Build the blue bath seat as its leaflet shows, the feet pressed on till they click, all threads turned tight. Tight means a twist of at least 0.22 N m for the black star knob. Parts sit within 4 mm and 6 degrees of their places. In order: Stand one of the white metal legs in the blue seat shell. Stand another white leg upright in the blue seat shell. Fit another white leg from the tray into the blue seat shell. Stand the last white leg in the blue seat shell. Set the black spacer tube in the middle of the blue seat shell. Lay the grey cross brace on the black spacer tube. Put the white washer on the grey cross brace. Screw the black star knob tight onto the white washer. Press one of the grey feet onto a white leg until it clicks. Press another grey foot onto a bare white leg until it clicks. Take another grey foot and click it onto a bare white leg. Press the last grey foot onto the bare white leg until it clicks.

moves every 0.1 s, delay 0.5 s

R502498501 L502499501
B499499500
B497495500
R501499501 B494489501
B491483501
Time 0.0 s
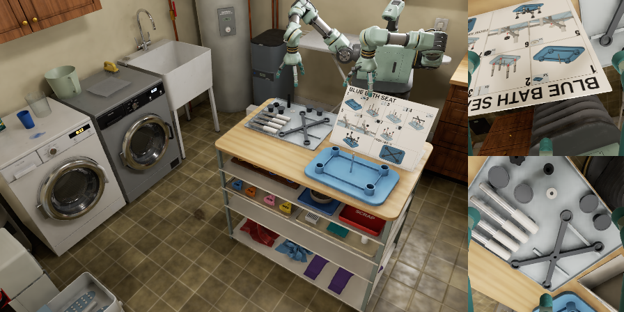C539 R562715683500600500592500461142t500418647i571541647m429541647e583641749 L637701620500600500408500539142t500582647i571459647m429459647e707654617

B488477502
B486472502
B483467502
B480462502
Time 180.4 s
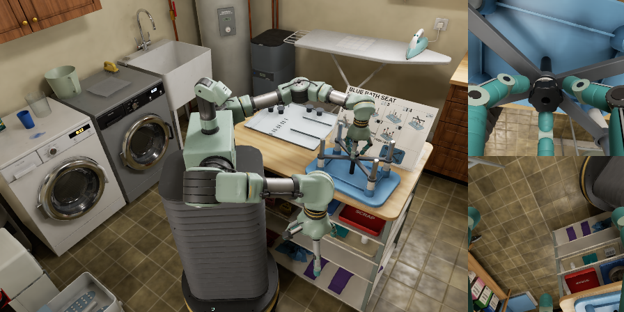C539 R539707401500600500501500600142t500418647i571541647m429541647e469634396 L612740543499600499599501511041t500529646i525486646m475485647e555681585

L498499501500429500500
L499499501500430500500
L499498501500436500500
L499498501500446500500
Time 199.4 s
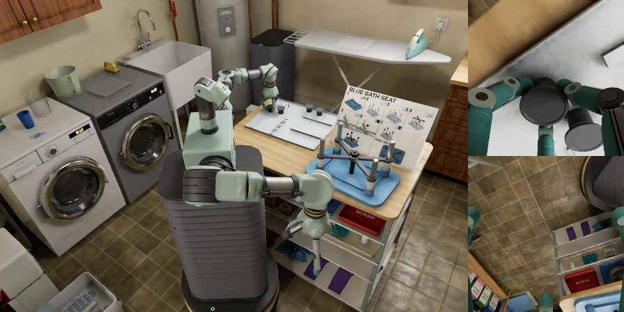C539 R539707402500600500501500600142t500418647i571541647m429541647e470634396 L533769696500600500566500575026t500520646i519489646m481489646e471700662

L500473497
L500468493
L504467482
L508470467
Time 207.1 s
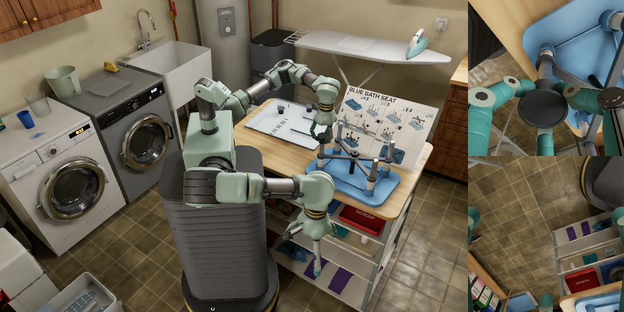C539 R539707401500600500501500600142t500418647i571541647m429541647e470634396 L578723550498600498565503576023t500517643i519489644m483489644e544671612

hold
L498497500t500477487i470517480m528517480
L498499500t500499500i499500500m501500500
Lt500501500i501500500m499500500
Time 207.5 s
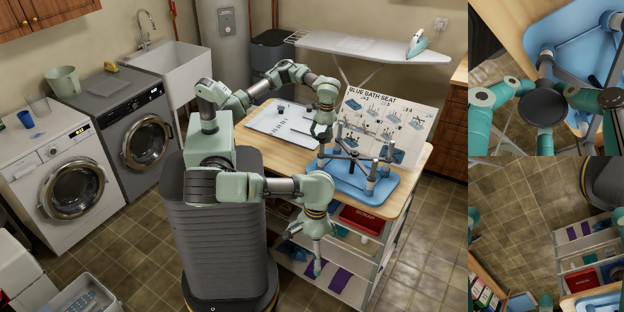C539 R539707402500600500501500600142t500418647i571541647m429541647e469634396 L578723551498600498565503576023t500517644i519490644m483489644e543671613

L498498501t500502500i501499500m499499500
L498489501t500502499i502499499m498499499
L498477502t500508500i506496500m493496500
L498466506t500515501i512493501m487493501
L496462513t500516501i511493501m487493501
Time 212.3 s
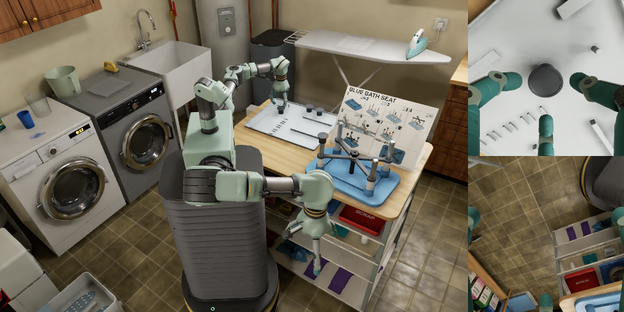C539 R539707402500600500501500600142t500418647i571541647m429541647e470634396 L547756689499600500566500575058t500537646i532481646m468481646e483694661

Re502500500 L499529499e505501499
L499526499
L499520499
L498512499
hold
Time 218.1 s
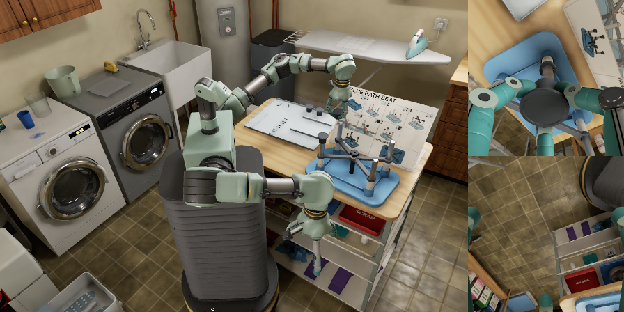C539 R539707401500600500501500600142t500418647i571541647m429541647e469634396 L602714580500600501566500576023t500519644i517490645m483489645e541665612

Lt500461471i454527446
hold
hold
hold
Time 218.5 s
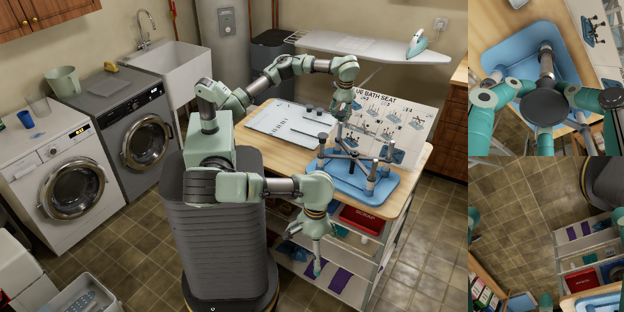C539 R539707402500600500501500600142t500418647i571541647m429541647e469634396 L603713576501600500566500576023t500519644i517490645m483489645e542665611

L499499502
L498499503
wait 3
L499505503500500501500
L500510503500500502500
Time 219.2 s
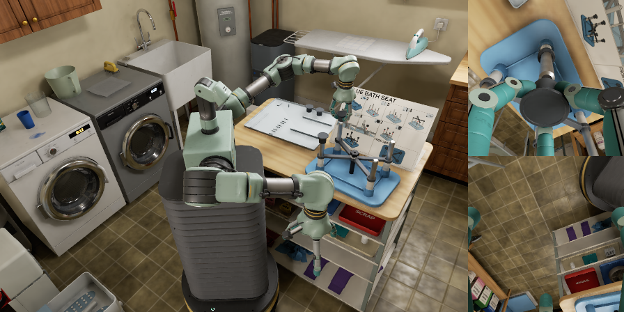C539 R539707402500600500501500600142t500418647i571541647m429541647e469634396 L603713576501600500566500576023t500519644i517489645m483489645e542665611

L500513503
L500511502
L499509502
L498507501
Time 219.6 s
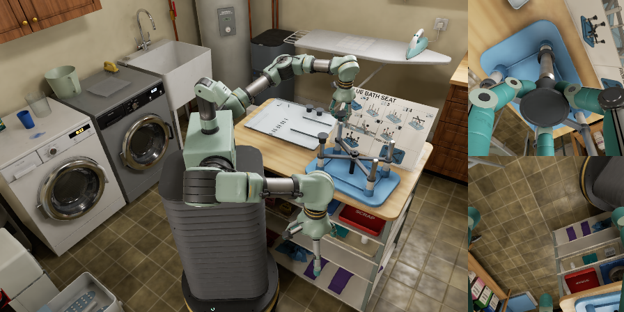C539 R539707402500600500501500600142t500418647i571541647m429541647e469634396 L603713577501600500566500576023t500519644i517489645m483489645e542665611

L498506501
L499506501
hold
hold
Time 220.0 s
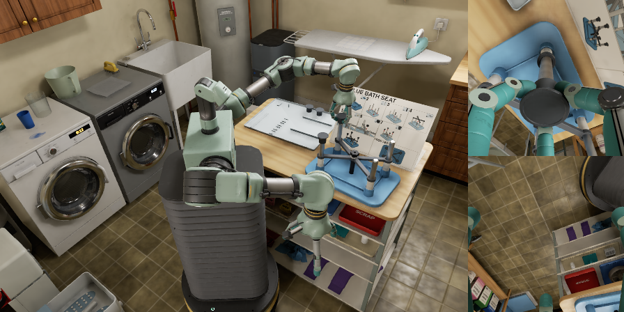C539 R539707402500600500501500600142t500418647i571541647m429541647e469634396 L604717578499600500565501576023t500519644i517489645m483489645e543667611

hold
hold
L498504501
L498509501
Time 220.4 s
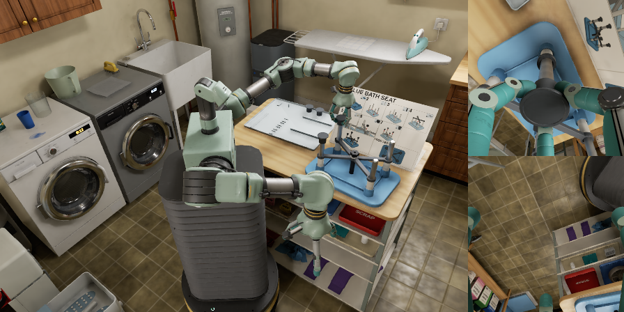C539 R538707401500600500501500600142t500418647i571541647m429541647e469634396 L604720577499600500566501576023t500519644i517489645m483489645e543668612

L499512501
L499512501
L499510501
L499513501
L499516502
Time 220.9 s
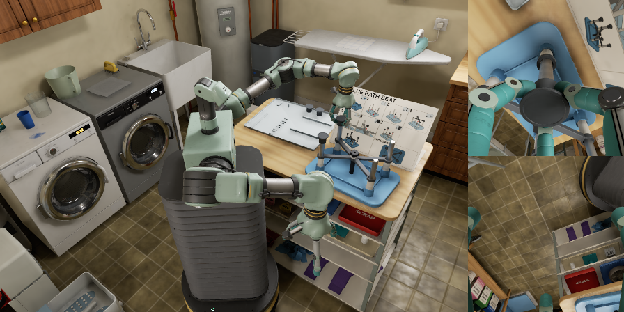C539 R539707401500600500501500600142t500418647i571541647m429541647e469634396 L604721577499600500565501576023t500519644i517489645m483489645e543669612

L499518502t500460468i454527447m545527449
L499518502
L499517502
L499512502
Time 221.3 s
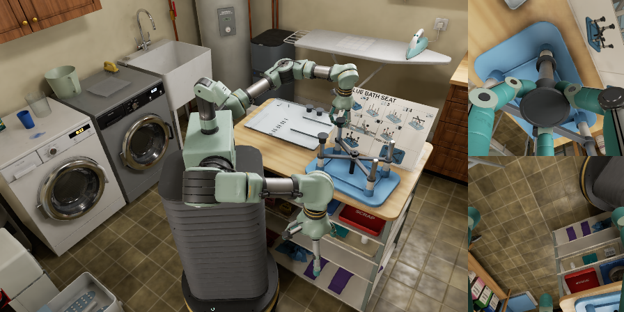C539 R538707401500600500501500600142t500418647i571541647m429541647e469634396 L604723577499600500565501576023t500519644i517490645m484489645e543670613

L499507502
L499503502
L499500502
L499498502
L499496502
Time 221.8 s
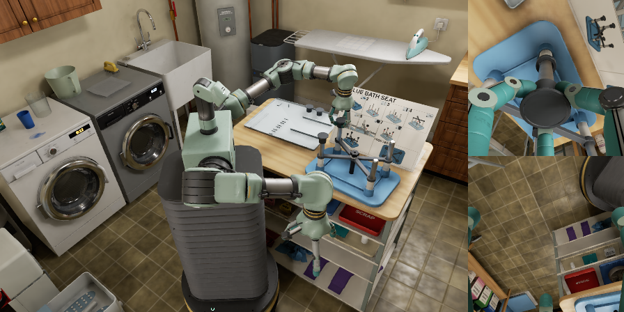C539 R538707401500600500501500600142t500418647i571541647m429541647e470634396 L604723577500600499565500576023t500519644i517490644m484490644e543671613

L499495502
hold
hold
L498495501
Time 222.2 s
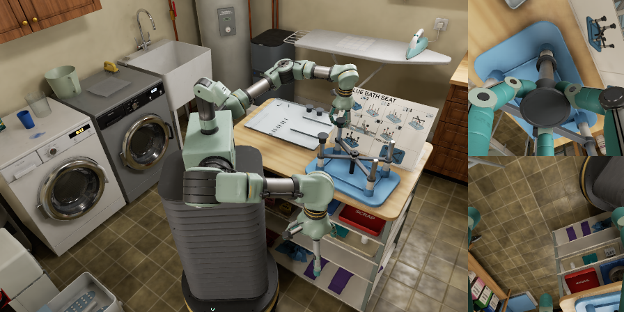C539 R539707401500600500501500600142t500418647i571541647m429541647e470634396 L604723577499600499565501576023t500519644i517490644m484490644e543670613

hold
hold
L498497501t500477487i470517479m529517479
L498498501t500499500i499500500m501500500
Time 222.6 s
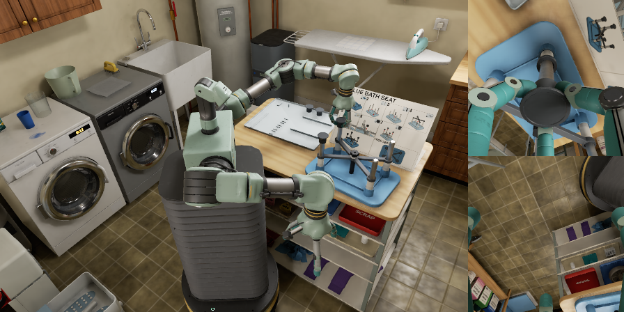C539 R539707401500600500501500600142t500418647i571541647m429541647e469634396 L604723577498600499566502576023t500519644i517490644m484490644e543670613

L498499501t500501500i501500500m499500500
L498498501t500502500i502499500m499499500
L498488501t500503499i502499499m499499499
L498477502t500508500i507496500m493496500
L497467508500503500500t500515501i511494501m487493501
L495463518500506500500t500516501i511494501m486493500
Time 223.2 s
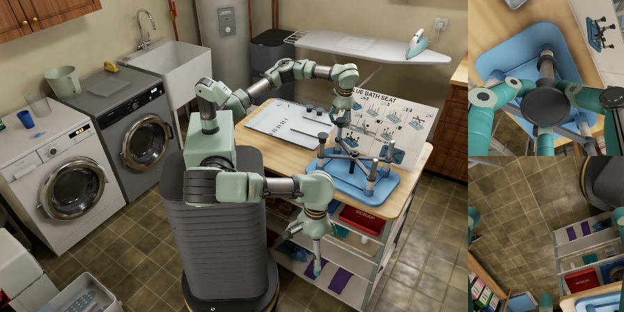C539 R539707402500600500501500600142t500418647i571541647m429541647e469634396 L604723578499600499566501576025t500520645i518490645m483489645e543670613

L492468537501511499500t500509501m491496499
L488480554501516499500t500501501i503498500m497499500
L487493566501520499500t500497500m502501500
L486503571501522499500t500497500
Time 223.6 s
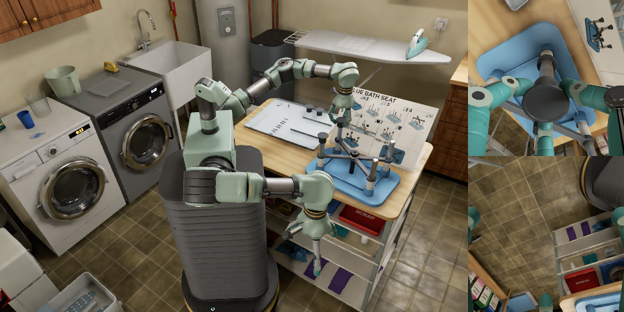C539 R539707402500600500501500600142t500418647i571541647m429541647e469634396 L604720578499600500565501576036t500527645i522487645m478486646e543668612

L486512572501522499500
L485518570502521499500
L485523569502521499500
L485527567502520499500
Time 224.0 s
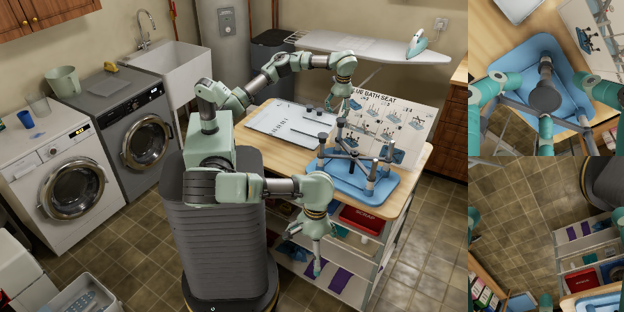C539 R538707401500600500501500600142t500418647i571541647m429541647e469634396 L601710589500600501575500567062t500539646i533481646m465480646e536662619

L486530566502520500500
L486533565502519500500
L487534564502519500500
L487535563502519499500
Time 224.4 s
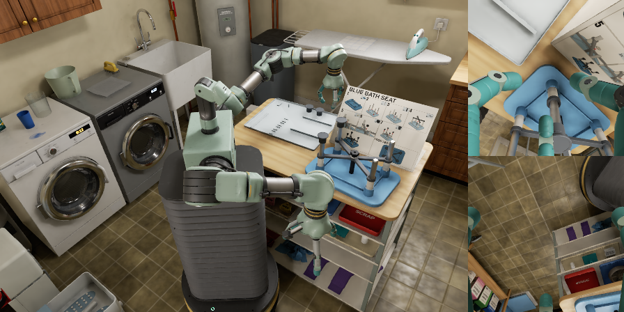C539 R539707402500600500501500600142t500418647i571541647m429541647e469634396 L597713609501600502587498549059t500537646i533481646m467481646e529664628

L487536563502519499500
L486536563502519499500
L486535561502519500500
L487532558502519500500
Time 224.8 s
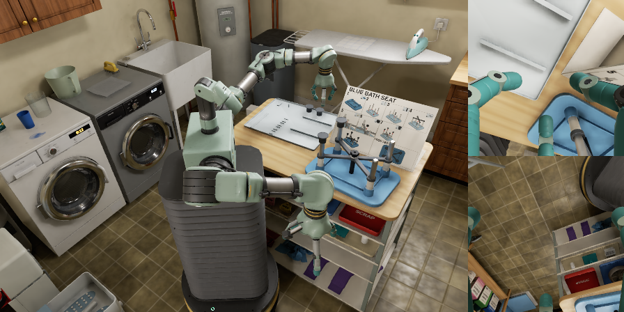C539 R538707402500600500501500600142t500418647i571541647m429541647e469634396 L593722631502600503596497529059t500537646i533481646m467481646e522670638

L489527549502516500500
L491520537502512500500
L495511522501508499500
L497504511
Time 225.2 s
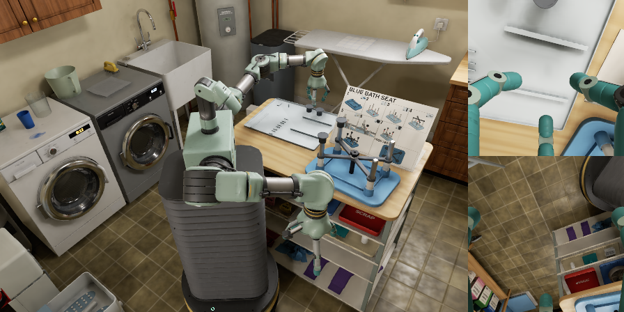C539 R539707402500600500501500600142t500418647i571541647m429541647e469634396 L588736653503600504600496505059t500537646i533481646m467481646e515679646

hold
hold
hold
hold
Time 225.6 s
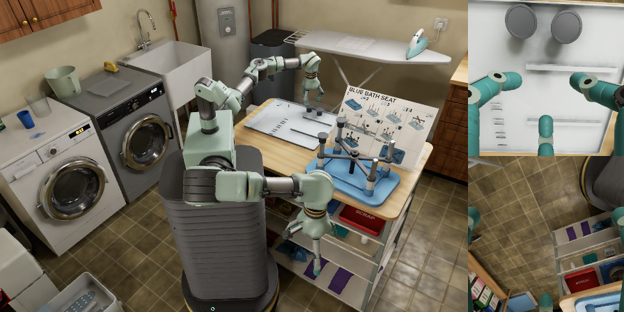C539 R539707402500600500501500600142t500418647i571541647m429541647e469634396 L585744668504600505599497489059t500537646i533481646m467481646e514683647

hold
L499498498
L499498497
hold
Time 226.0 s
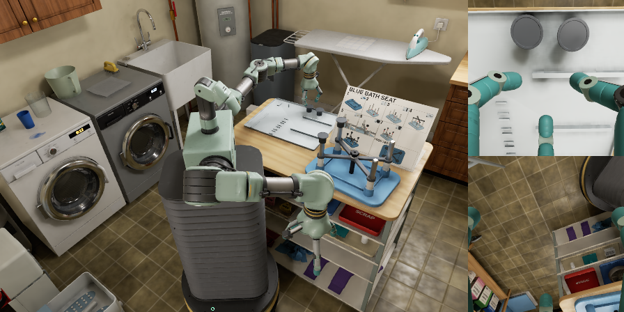C539 R539707402500600500501500600142t500418647i571541647m429541647e469634396 L584745671505600506599496486059t500537646i533481646m467481646e514684648

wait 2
L498498500
L496498502500499500500 B501499499
L491498505 B503498496
L486498509500498500500 B505497493
L480498513500498500500 B506496490
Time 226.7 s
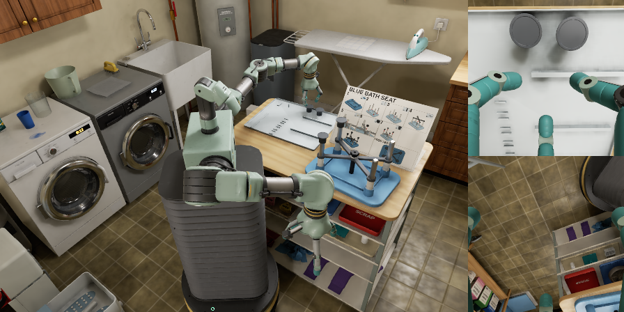C539 R539707402500600500501500600142t500418647i571541647m429541647e469634396 L585745670505600506599496486059t500537646i533481646m467481646e514684648

L475498518500497500500 B508494488
L469498523500497500500 B510493486
L464498526500496500500 B511492485
L461498529501496500500 B512492483
L458499531500495500500 B513492482
